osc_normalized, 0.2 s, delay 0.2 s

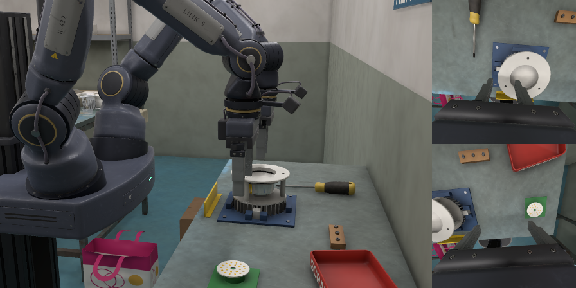R 443 -188 142, 0 1 -100, -1 -100 -1, 105. L 457 74 129, 0 0 -100, -2 -100 0, 47. Base. Camera 543 -1013 415, -17 95 -24, 98 18 0

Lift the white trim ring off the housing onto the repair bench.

[0.000, 0.000, 0.000, 0.000, 0.000, 0.000, -0.90, -0.002, -0.001, -0.069, 0.000, 0.000, 0.000, 0.14, 0.000, 0.000, 0.000]
